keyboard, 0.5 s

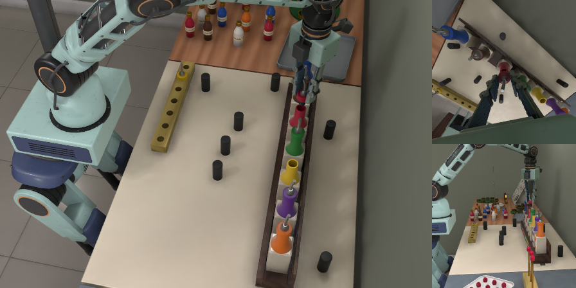R 213 883 888, 0 100 1, 66 0 -75, 30. Base. Camera 1903, 0 77 63, 100 0 0

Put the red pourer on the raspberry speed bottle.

> a1 f15 s1 x29
